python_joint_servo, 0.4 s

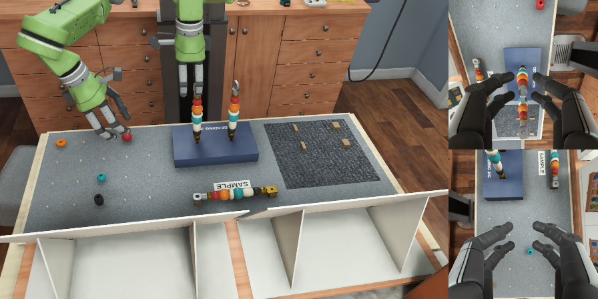R joints 17 17 74 7 73 -131 36, 585 -245 180, 0 43 -90, 100 0 0, 30, tips 18 -23 147, 18 23 147, -18 23 147, -18 -23 147. L joints -31 16 80 15 57 -144 86, 516 -67 234, -1 0 -100, -100 4 1, 28, tips 18 22 147, 18 -22 146, -18 -22 147, -18 22 147. Torso joints 818. Base. Camera 1249 -132 757, -69 16 -71, 16 99 6
right.servo_j([0.296, 0.296, 1.292, 0.125, 1.269, -2.291, 0.623])
right.gripper.move(0.030)
right.move_thumb(0.018, -0.023, 0.147)
right.move_index(0.018, 0.023, 0.147)
right.move_middle(-0.018, 0.023, 0.147)
right.move_ring(-0.018, -0.023, 0.147)
left.servo_j([-0.545, 0.278, 1.389, 0.260, 0.992, -2.507, 1.498])
left.gripper.move(0.028)
left.move_thumb(0.018, 0.022, 0.147)
left.move_index(0.018, -0.022, 0.146)
left.move_middle(-0.018, -0.022, 0.147)
left.move_ring(-0.018, 0.022, 0.147)
torso.move(0.818)
base.move(0.000, 0.000, 0.000)

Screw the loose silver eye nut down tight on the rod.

right.servo_j([0.296, 0.297, 1.294, 0.123, 1.271, -2.293, 0.625])
right.move_ring(-0.018, -0.024, 0.147)
left.servo_j([-0.542, 0.281, 1.389, 0.259, 0.985, -2.496, 1.583])
left.move_index(0.018, -0.022, 0.147)
